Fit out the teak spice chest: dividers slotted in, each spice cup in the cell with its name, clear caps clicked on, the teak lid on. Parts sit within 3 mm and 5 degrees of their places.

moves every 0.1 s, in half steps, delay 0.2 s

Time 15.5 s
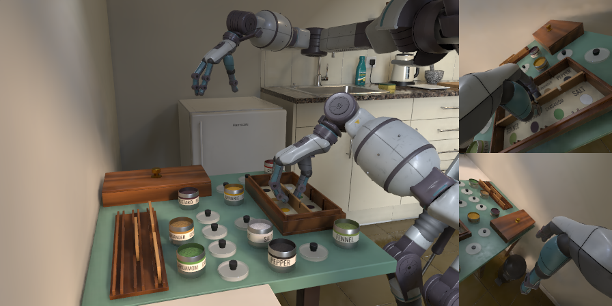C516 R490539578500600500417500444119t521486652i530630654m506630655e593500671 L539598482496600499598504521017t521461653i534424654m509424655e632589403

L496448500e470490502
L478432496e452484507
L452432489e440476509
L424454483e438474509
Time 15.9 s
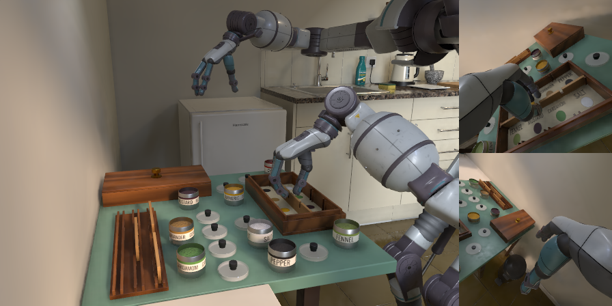C516 R490539578500600500417500444119t521486652i530630654m506630655e593500671 L539592482496600499598505521017t521461653i534424654m509424655e628587403

L406478479e444476509
L398492476500498498500e450476509
L396496476e452476509
L396498474502498500500e454476509
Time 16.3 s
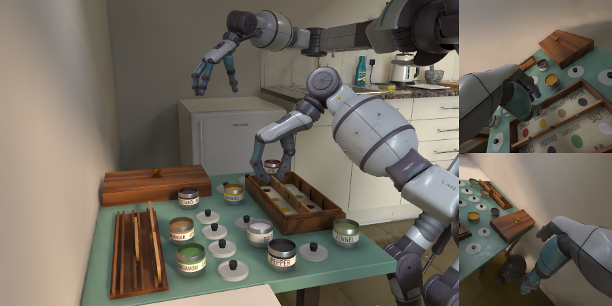C516 R490539578500600500417500444119t521486652i530630654m506630655e593500671 L524582478496600498598504521017t521461653i534424654m509424655e616582405

L398500474e456476511
L396498474e456472513
L396500474500500500500e454470517
L396500476e452470519
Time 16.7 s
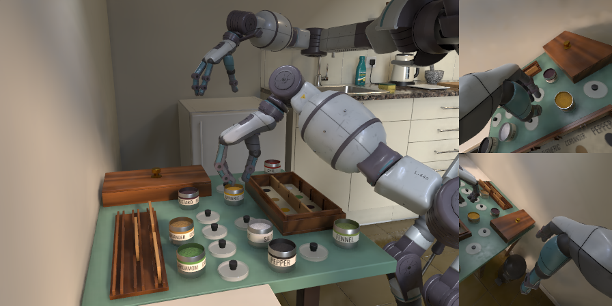C516 R490539578500600500417500444119t521486652i530630654m506630655e593500671 L502582473498600499597502522017t521461653i534424654m509424655e604576407

L396500476500498502500e452468519
L398500476502498502500e452466523
L398500474e452464525
L398508474500498502500e452462529
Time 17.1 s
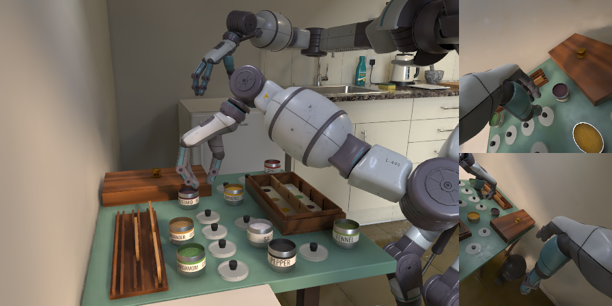C516 R490539578500600500417500444119t521486652i530630654m506630655e593500671 L480582468500600499597500523017t521461653i534424654m509424655e593569412

L402518476e454464531
L424532481500500502500
L452544487
L476536494
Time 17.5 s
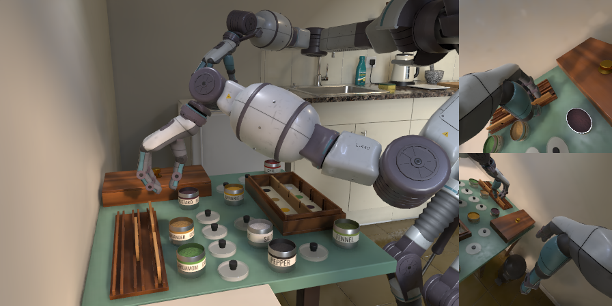C516 R490539578500600500417500445119t521486652i530630654m506630655e593500671 L458583462501600500597499524017t521461653i534423654m509424655e582560418

L492520498
L500510500
hold
hold
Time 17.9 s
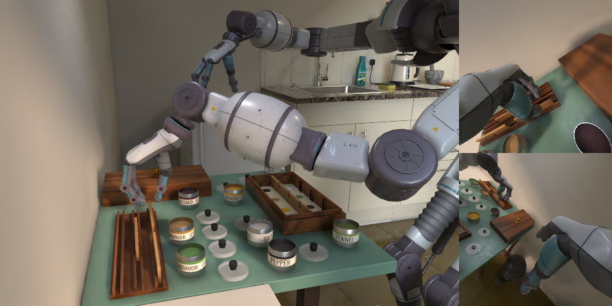C516 R490539578500600500417500444119t521486652i530630654m506630655e593500671 L451590461501600500597499524017t521461653i534423654m509424655e579559422

hold
L500520500
L500538500t500499501i500501501m500502500
L500538500t500496501i500504501m500505500
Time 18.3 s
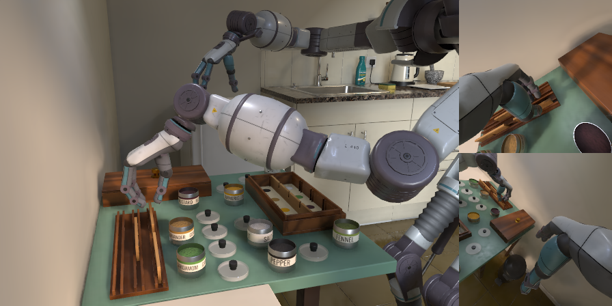C516 R490539578500600500417500444119t521486652i530630654m506630655e593500671 L451591461500600500597500524017t521461653i534423654m509424655e580559422

L498524500i500505500m500505500
Lt500494500i500508499m500506500
Lt500494500i500507500m500506500
L500500498t500494500i500506500m500506500
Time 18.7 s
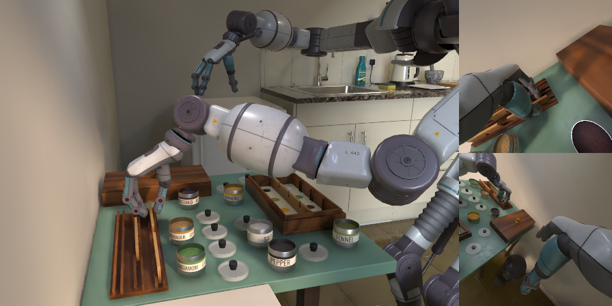C516 R490539578500600500417500444119t521486652i530630654m506630655e593500671 L451598461500600500597500524011t521458654i534427655m509428655e581562423

Lt500496499i499502499m500502499
Lt501489496i499504497m499504497
L500502500t502482493i498507496m499507495
Lt502481493i498509497m499508496
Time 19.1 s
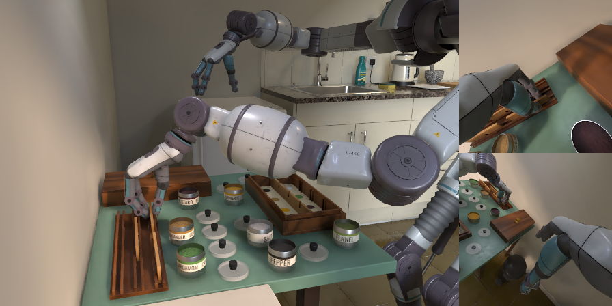C516 R490539578500600500417500444119t521486652i530630654m506630655e593500671 L451598461500600500597500524003t521455654i534432655m509432655e581562423

Lm499509496
L500496500
L500482500
L502466500i498509496
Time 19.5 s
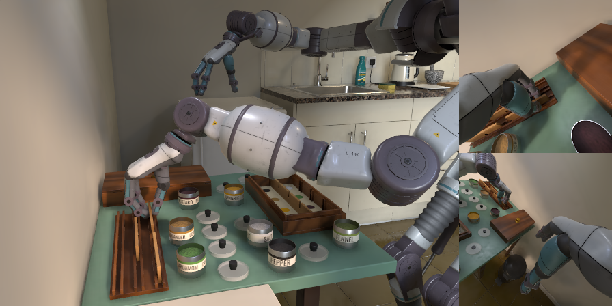C516 R490539578500600500417500444119t521486652i530630654m506630655e593500671 L451598460500600500597500524001t521453653i533432655m509432654e581562423

L514446504
L530438508500502500500e502490478
L542452511500514500500
L552476513500528500500
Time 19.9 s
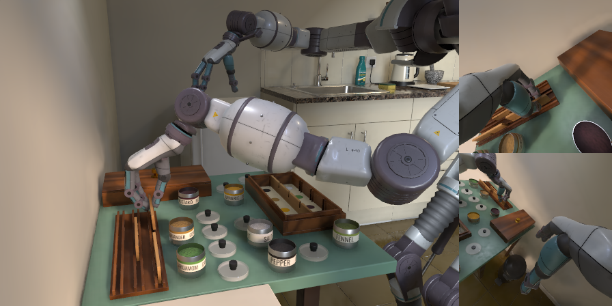C516 R490539578500600500417500444119t521486652i530630654m506630655e593500671 L452591461500600500597500524001t521453653i533432654m509432654e581561421

L562494513498534498500
L568496515498536498500
L574500519500538498500
L580500521502538500500
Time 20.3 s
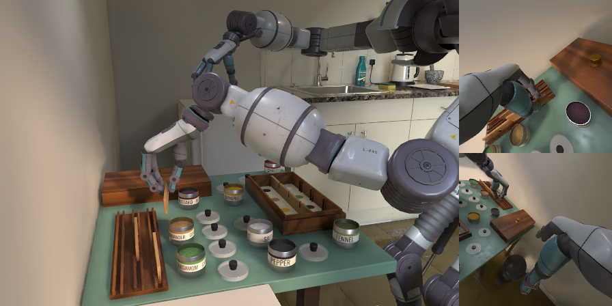C516 R490539578500600500417500444119t521486652i530630654m506630655e593500671 L463584463499600499600501507001t521453653i533432654m509432654e586562413

L584502521500538498500e547512451
L584502519500538498500e543506451
L582502519500538498500
L582504521500538498500
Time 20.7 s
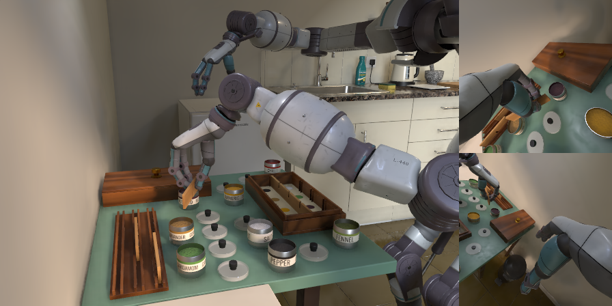C516 R490539578500600500417500444119t521486652i530630654m506630655e593500671 L480584468498600498598502479001t521453653i533432654m509432654e596566403

L582502521500538498500
L582502521500536498500
L582502519500536498500
L584504521500538498500
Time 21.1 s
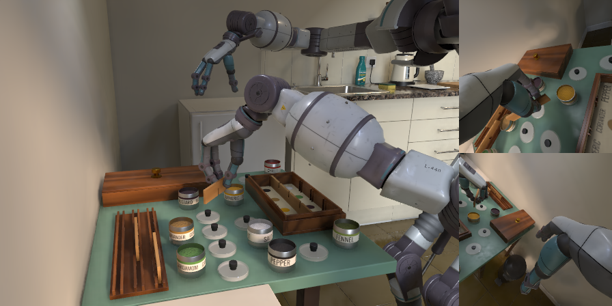C516 R490539578500600500417500444119t521486652i530630654m506630655e593500671 L497584472497600498588502453001t521453653i533432654m509432654e606567394

L582502521500538498500
L582502519500538496500
L582502519500538496500
L582502521500538498500
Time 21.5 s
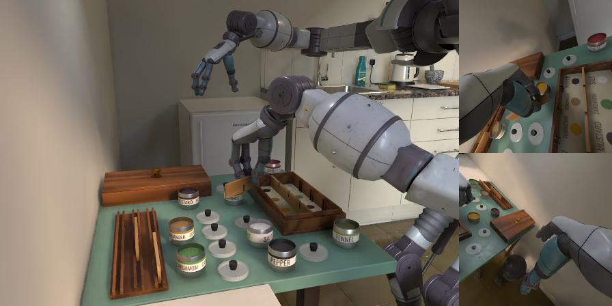C516 R490539578500600500417500444119t521486652i530630654m506630655e593500671 L515584476496600498572502431001t521453653i533432654m509432654e614567387

L582502521500538498500
L578502519500538498500
L570504517500538498500
L564504517500536498500
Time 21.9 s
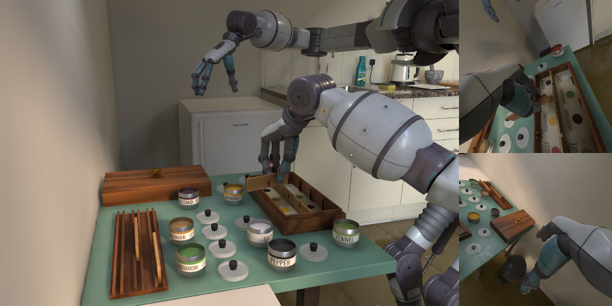C516 R490539578500600500417500444119t521486652i530630654m506630655e593500671 L533584481495600498550501413001t521453653i533432654m509432654e620566382

L556504515500528498500
L548506513500518498500
L532508508
L516506504500504498500
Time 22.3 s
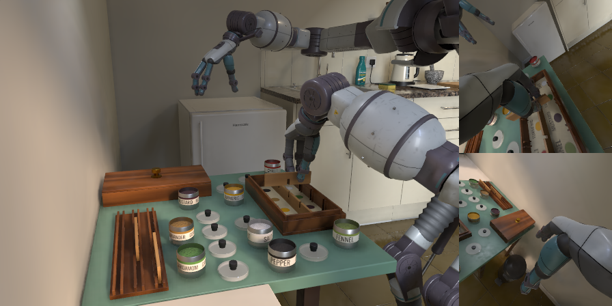C516 R490539578500600500417500444119t521486652i530630654m506630655e593500671 L546584484494600499527501404001t521453653i533432654m509432654e623565379

L506504502
hold
hold
hold
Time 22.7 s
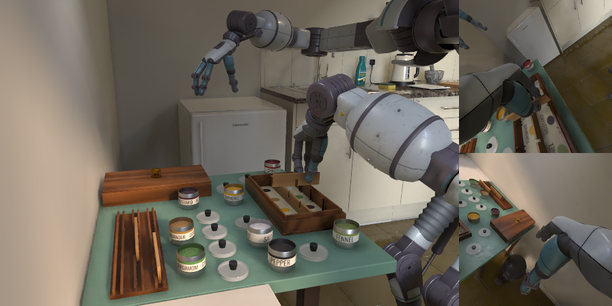C516 R490539578500600500417500444119t521486652i530630654m506630655e593500671 L551585485495600499523500403001t521453653i533432654m509432654e625566379

hold
L490504498504500500500t501482494
L480506498506502500500
L478508498506502500500
L482506498506502502500
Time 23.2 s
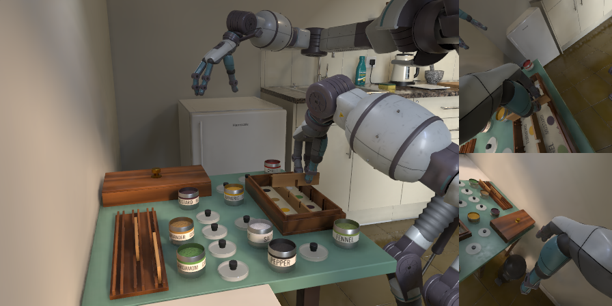C516 R490539578500600500417500444119t521486652i530630654m506630655e593500671 L550586485495600500523501403001t521453653i533432654m509432654e625566379

L490508500
L498510500500500502500
L504512502
L506510500500500502500
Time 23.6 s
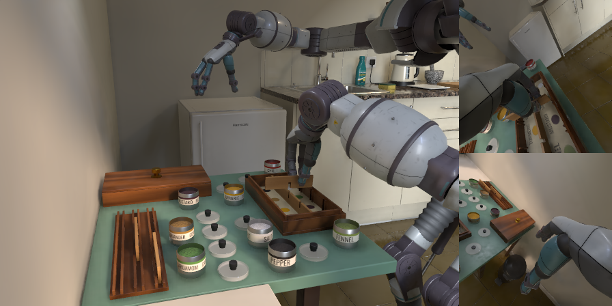C516 R490539578500600500417500444119t521486652i530630654m506630655e593500671 L546587485495600504521505402001t521453653i533432654m509432654e625567379

hold
L502504498500502498500
L500504498500504494500
L500506498500504494500
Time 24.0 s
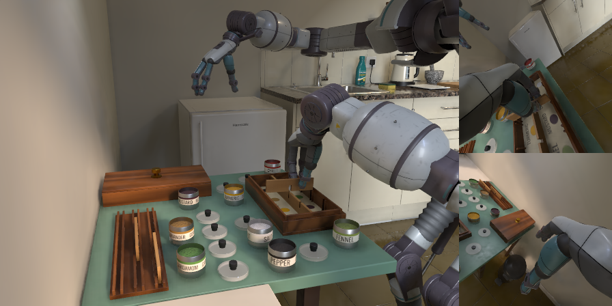C516 R490539578500600500417500444119t521486652i530630654m506630655e593500671 L547589485494600504521505402001t521453653i533432654m509432654e626567379

L500504500502500496500
L500502500502496498500
L500500500500496498500
hold
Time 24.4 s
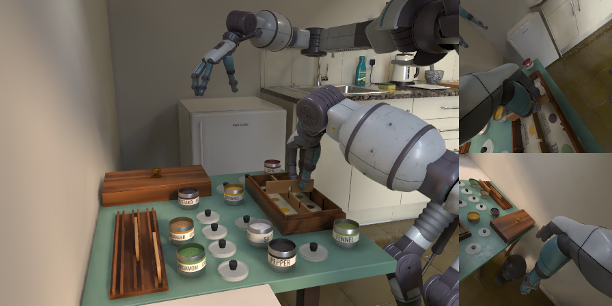C516 R490539578500600500417500444119t521486652i530630654m506630655e593500671 L547590485497600505520505402001t521453653i533432654m509432654e626567379

L500502500500498498500
hold
L500500500500498498500
L500500500
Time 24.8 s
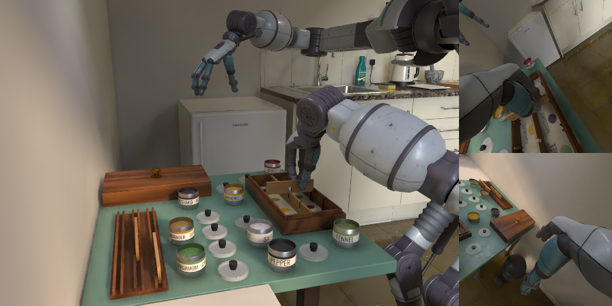C516 R490539578500600500417500444119t521486652i530630654m506630655e593500671 L547590485498600505522505403001t521453653i533432654m509432654e626567380

L500502500502500498500
L498504500502502496500
hold
L500500502
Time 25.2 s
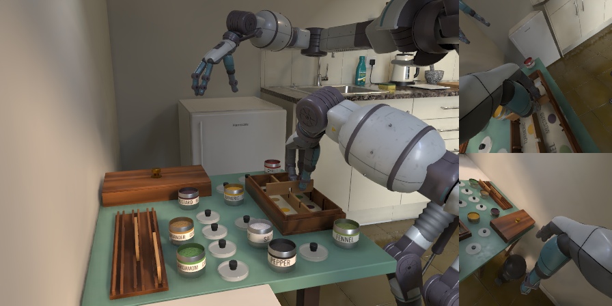C516 R490539578500600500417500444119t521486652i530630654m506630655e593500671 L547591485499600505523505403001t521453653i533432654m509432654e626568380

hold
hold
L500510500
L500520500500500502500
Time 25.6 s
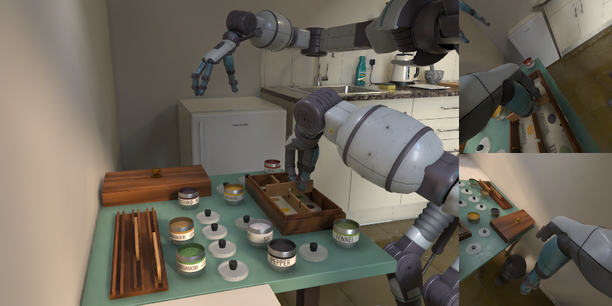C516 R490539578500600500417500444119t521486652i530630654m506630655e593500671 L547591485501600506522505403001t521453653i533432654m509433654e625568380

L500526500
L500524500t501486495i499507498m500506497
L500522500t500495498i500502499m500502499
L498516500t500501500i500499500m500499500
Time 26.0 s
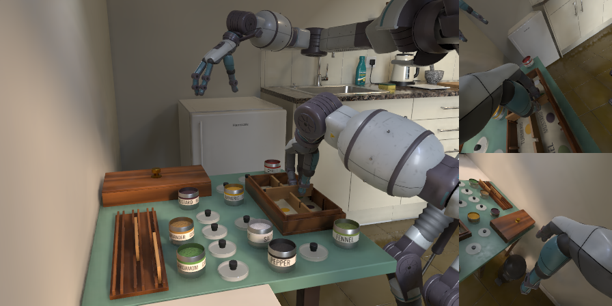C516 R490539578500600500417500444119t521486652i530630654m506630655e593500671 L547594485500600506522505403001t521453653i533432654m509433654e627569380

L500508500
L500502500i500499500m500499500
Lt500501500i500499500m500499500
Lt500503500i500497500m500497500
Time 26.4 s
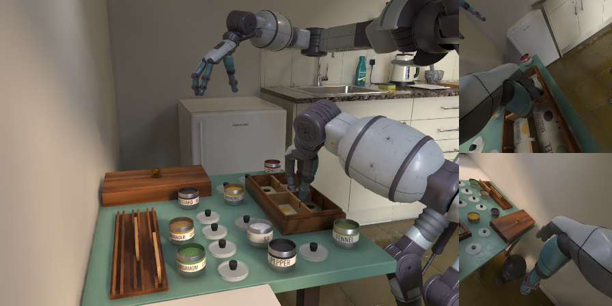C516 R490539578500600500417500444119t521486652i530630654m506630655e593500671 L547598485500600506522505403004t521455653i533431655m509431654e628570381

Lt500507500i500493500m500493500
Lt500505500i500494500
hold
Lt501500500
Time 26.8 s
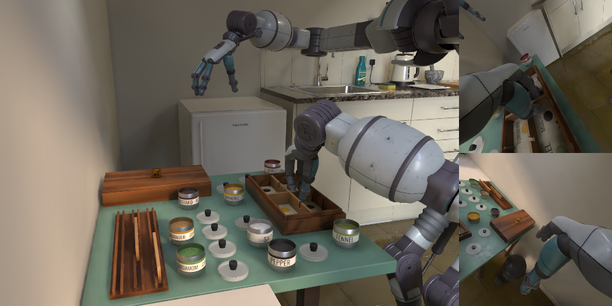C516 R490539578500600500417500444119t521486652i530630654m506630655e593500671 L547598485500600506522505403014t521460653i533426654m509426654e628570381

L500496500
L500474500
L496448498
L478438490500494500500
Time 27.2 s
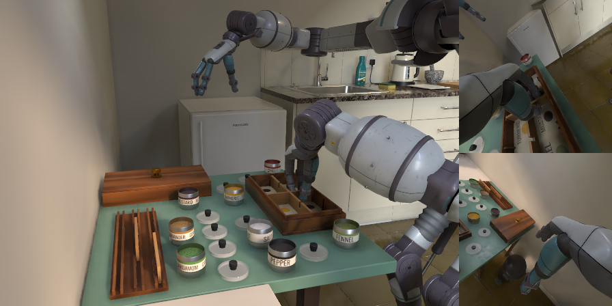C516 R490539578500600500417500444119t521486652i530630654m506630655e593500671 L547597485500600506522505403017t521461653i533424654m509424655e628570381

L460444481500488500500
L448464475498478498500
L442482473498470498500
L434494469500464500500
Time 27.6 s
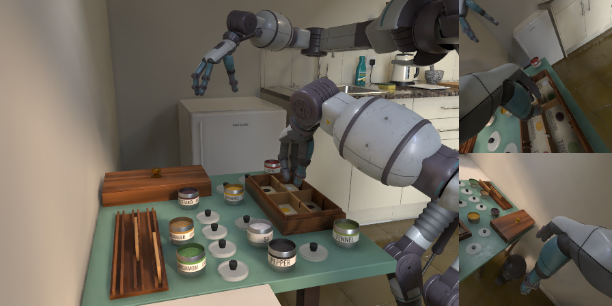C516 R490539578500600500417500444119t521486652i530630654m506630655e593500671 L541585482500600505529505404017t521461653i533424654m509424655e623566380

L429498467500462500500
L425500463498464500500
L421498463498464500500
L419500463498462502500
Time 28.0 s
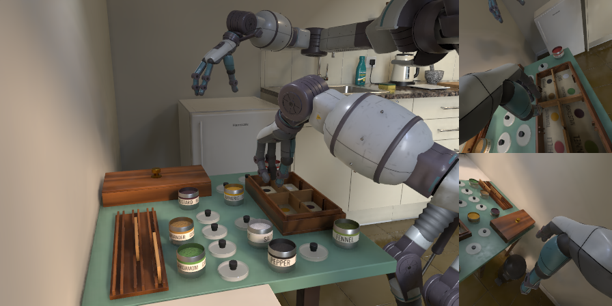C516 R490539578500600500417500444119t521486652i530630654m506630655e593500671 L526583475500600505553504415017t521461653i533424654m509424655e620565380

L421500463498462502500
L421500463498464502500
L421498463498464502500
L421500463498462502500
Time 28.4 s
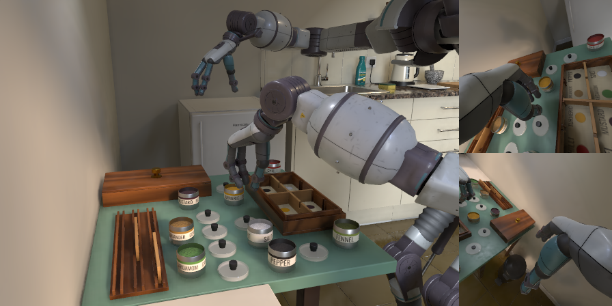C516 R490539578500600500417500444119t521486652i530630654m506630655e593500671 L509583467500600504574502433017t521461653i533424654m509424655e615564383

L421502465498462502500e468494519
L421500463498464502500
L421498463498464502500
L421500463498462502500
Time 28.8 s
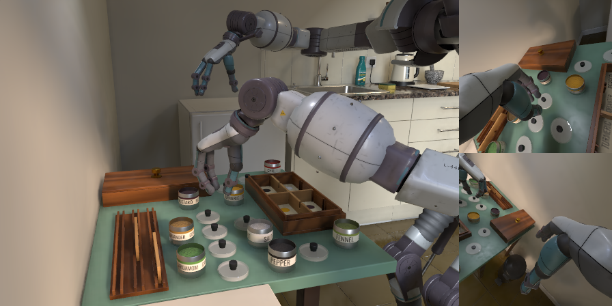C516 R490539578500600500417500444119t521486652i530630654m506630655e593500671 L491583458500600503590501456017t521461653i533424654m509424655e608563388

L421500465498462502500
L421502465498464500500
L419500463496464500500
L423500465496462502500
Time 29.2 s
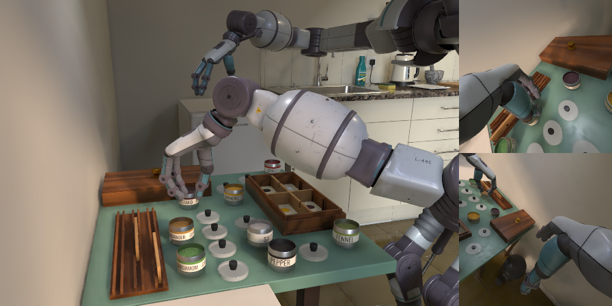C516 R490539578500600500417500444119t521486652i530630654m506630655e593500671 L474583450500600502598500482017t521461653i533424654m509424655e599561394

L427502467496462502500
L434506469496462502500e459480537
L442510473498466502500e463480533
L450524477498478502500
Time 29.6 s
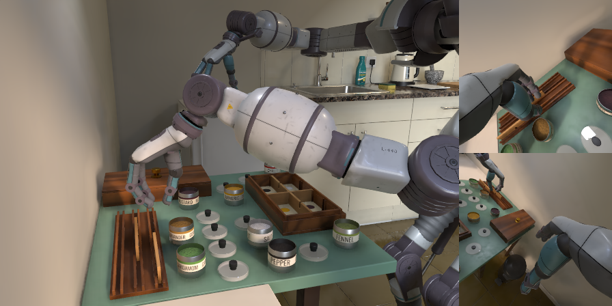C516 R490539578500600500417500444119t521486652i530630654m506630655e593500671 L458584442501600501600499510017t521461653i533424654m509424655e588558403

L458536481498488502500
L476532490
L492518498
L500510500
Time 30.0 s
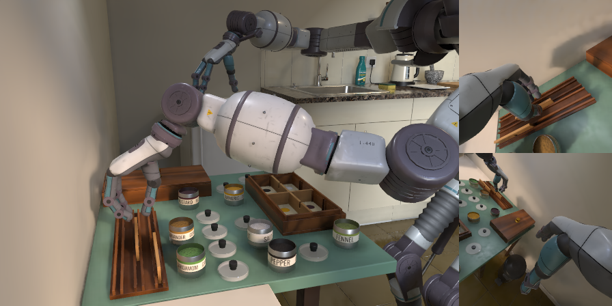C516 R490539578500600500417500444119t521486652i530630654m506630655e593500671 L448589438501600501597499525017t521461653i533424654m509424655e582554410

hold
hold
L500500500
hold
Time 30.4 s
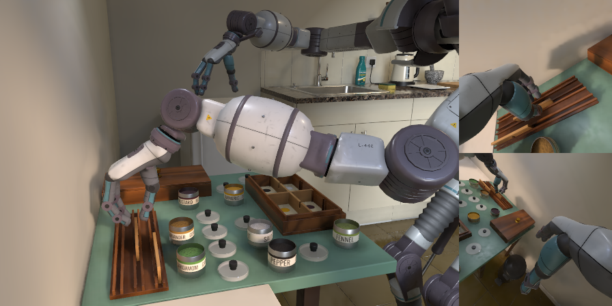C516 R490539578500600500417500444119t521486652i530630654m506630655e593500671 L448591438500600500597500525017t521461653i533424654m509424655e582555411

hold
L500518500
L498536500500502500500t500497500i500501500m500502500
L498536500t500494500i500505500m500505500
L500522500m500505500
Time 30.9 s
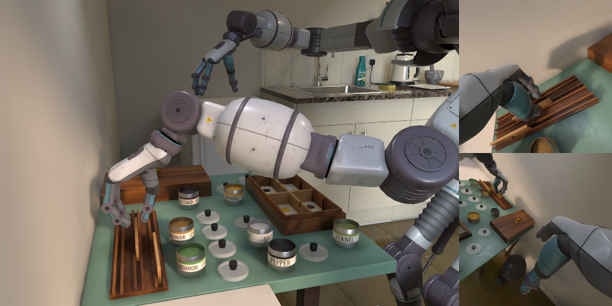C516 R490539578500600500417500444119t521486652i530630654m506630655e593500671 L448593438500600500597500524017t521461653i533424654m509424655e582555411

Lt500495500i500505500m500505500
Lt500495500i500505500m500505500
Lt500495500i500505500m500505500
Lt500499500i500501500m500501500
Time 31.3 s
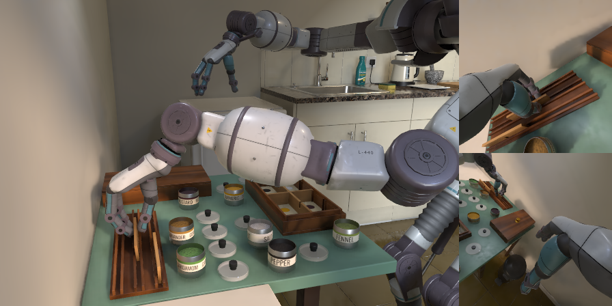C516 R490539578500600500417500444119t521486652i530630654m506630655e593500671 L447598438500600500597500524005t522455654i533429655m509430655e583557412

Lt500492497i499503499m500503498
Lt501484494i499506497m499506496
Lt502480492i498509496m499509495
hold
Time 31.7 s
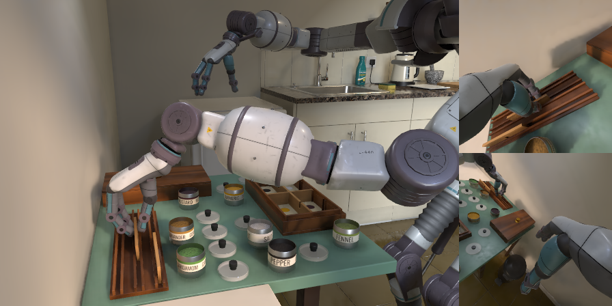C516 R490539578500600500417500444119t521486652i530630654m506630655e593500671 L447597438500600500597500524002t521453654i533431655m509431655e583557412

L500498500i498509497m500509496
L500484500t502482494
L502466500m499509496
L514446504
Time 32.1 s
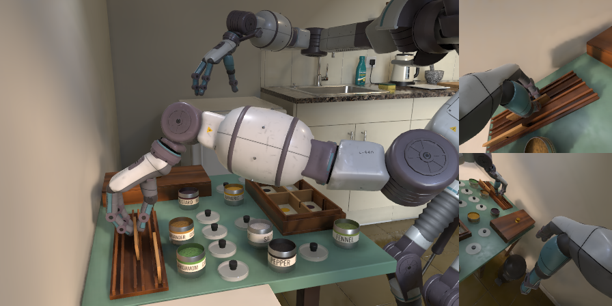C516 R490539578500600500417500444119t521486652i530630654m506630655e593500671 L447597438500600500597500524001t522452653i533431655m509431654e583557412

L530438508498502500500
L544454513498514500500e521498464
L554476517500528498500
L566492517500534498500
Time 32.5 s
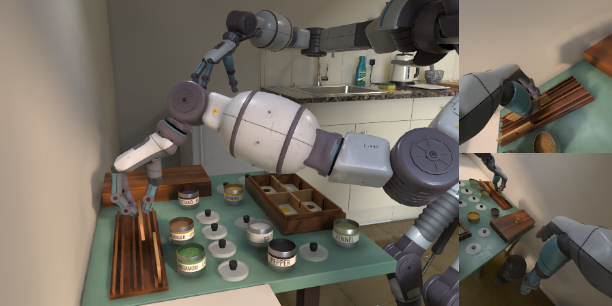C516 R490539578500600500417500444119t521486652i530630654m506630655e593500671 L451585439499600499598501522001t521452653i533431655m509431654e583556409

L576496521500536500500
L584500525500538498500
L586500525500538498500
L588502525502538498500e553510451
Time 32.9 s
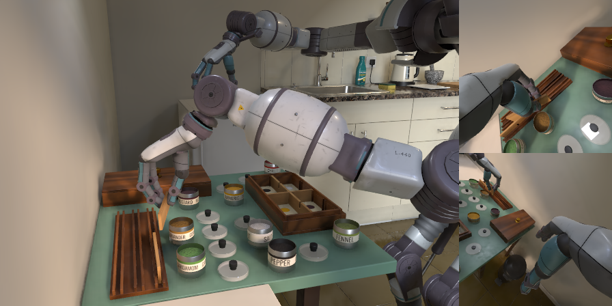C516 R490539578500600500417500444119t521486652i530630654m506630655e593500671 L466583443498600498600502497001t521452653i533431655m509431654e593559399

L588502525502538498500
L588502525500538498500
L588502527500538498500
L588502527502538498500
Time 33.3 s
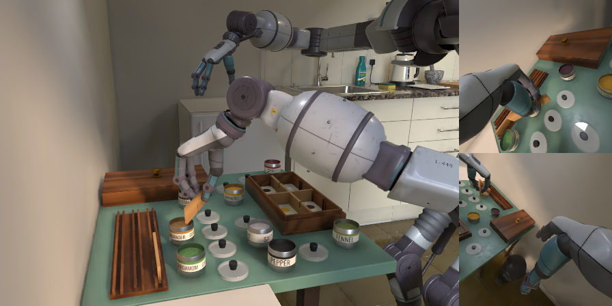C516 R490539578500600500417500444119t521486652i530630654m506630655e593500671 L485583449498600498595502469001t521452653i533431655m509431654e604561389

L588502525502536498500
L588502525500536496500
L588502527500538496500
L588502527500538498500
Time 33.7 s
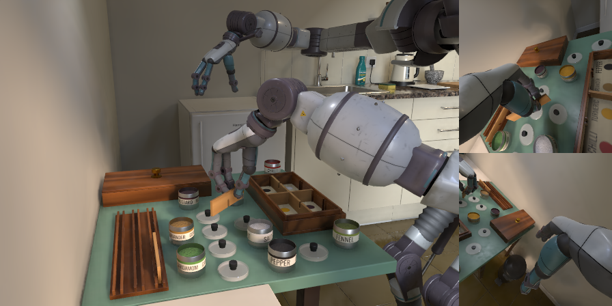C516 R490539578500600500417500444119t521486652i530630654m506630655e593500671 L504583454497600498583502444001t521452653i533431655m509431654e615562381

L590502525500538498500
L590502525500538498500
L588502525500538498500
L588502525500538496500
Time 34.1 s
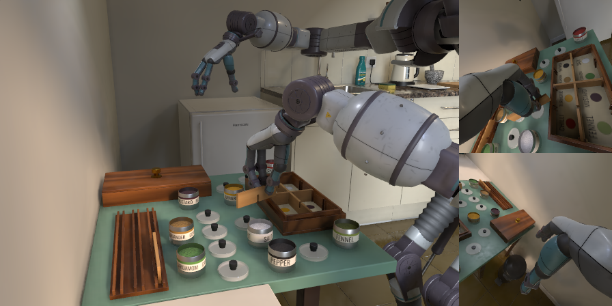C516 R490539578500600500417500444119t521486652i530630654m506630655e593500671 L523583460496600498564501424001t521452653i533431655m509431654e624561375

L584502525500538496500
L576502523500538498500
L570502521500536498500
L560504517500528498500
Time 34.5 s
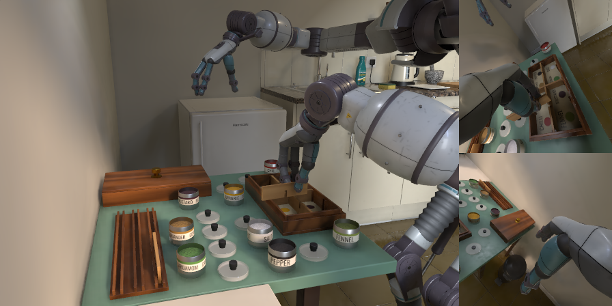C516 R490539578500600500417500444119t521486652i530630654m506630655e593500671 L542584465496600498541500409001t521452653i533431655m509431654e631560370

L550506515500518498500
L532506510
L514508504
L506506502
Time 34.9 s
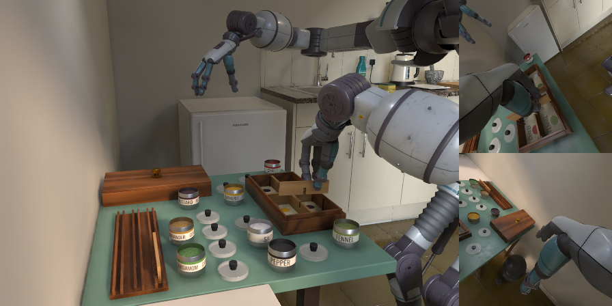C516 R490539578500600500417500444119t521486652i530630654m506630655e593500671 L554584469495600499524500403001t521452653i533431655m509431654e635559368

hold
hold
hold
hold
L490502496506502500500
